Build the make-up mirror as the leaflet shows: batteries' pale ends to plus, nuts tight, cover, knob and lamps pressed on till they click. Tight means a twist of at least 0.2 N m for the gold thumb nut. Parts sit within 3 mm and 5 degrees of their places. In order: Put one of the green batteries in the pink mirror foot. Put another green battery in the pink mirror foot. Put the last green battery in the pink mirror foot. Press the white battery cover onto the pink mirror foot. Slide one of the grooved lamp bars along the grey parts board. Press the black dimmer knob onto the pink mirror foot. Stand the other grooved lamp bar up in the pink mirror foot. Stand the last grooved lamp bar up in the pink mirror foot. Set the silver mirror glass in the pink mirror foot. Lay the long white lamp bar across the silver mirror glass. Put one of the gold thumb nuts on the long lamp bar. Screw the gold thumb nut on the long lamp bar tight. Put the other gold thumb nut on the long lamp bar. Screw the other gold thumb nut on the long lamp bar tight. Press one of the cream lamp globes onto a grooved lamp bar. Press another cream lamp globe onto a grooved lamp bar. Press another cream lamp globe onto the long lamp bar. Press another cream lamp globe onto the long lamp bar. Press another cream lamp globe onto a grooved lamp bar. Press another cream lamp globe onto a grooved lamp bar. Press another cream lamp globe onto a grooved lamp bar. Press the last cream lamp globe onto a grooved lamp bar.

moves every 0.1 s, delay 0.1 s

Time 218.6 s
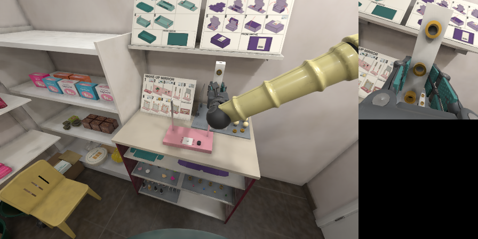C539 R543576405517501599599500483040e618498313

R499513500e496505508
R500515500e495506509
R500515500e496507509
R499516500
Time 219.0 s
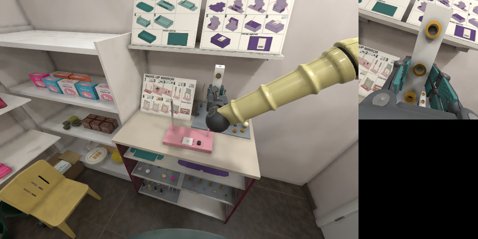C539 R543581405517501599599500483040e617500316

R499522500
R499532500
R499540500e492524525
R500544500e490526526
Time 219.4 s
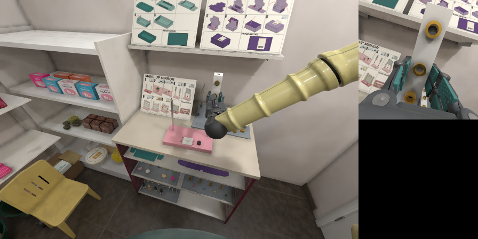C539 R543591406517501599599500483041e615507323

R500544499e490529526
R500544500e490531525
R500544500e490532524
R499545500e490533523
